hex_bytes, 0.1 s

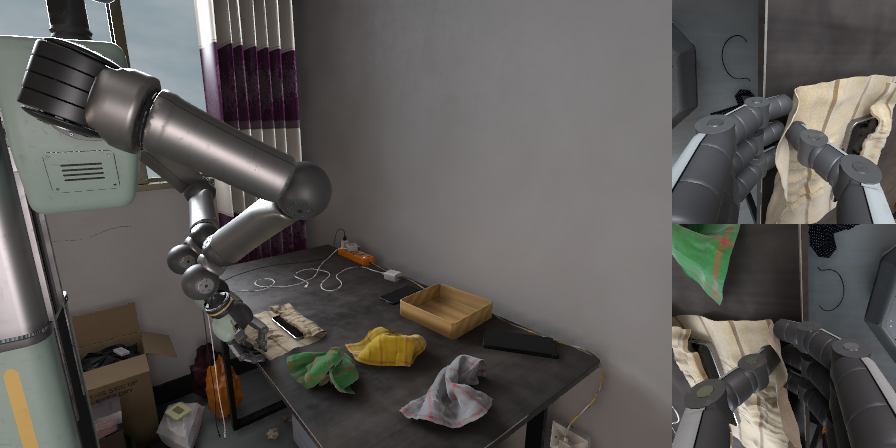R -209 498 793, 39 88 26, -74 47 -48, 0, tips 0 -12 146, 23 2 146, 0 5 148, -23 1 147. L -309 499 952, 39 88 26, 74 -47 48, 0, tips 0 10 146, 23 -3 147, 0 -7 148, -23 -3 147. Base. Camera 1255, -1 23 97, 100 4 0

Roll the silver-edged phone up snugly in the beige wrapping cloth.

7FF8067FF800800800FFD8008367DC8007E87F18007DD7F48007DD7F58017F87FE800800800FFF800800800800800800800800800800800800800800800
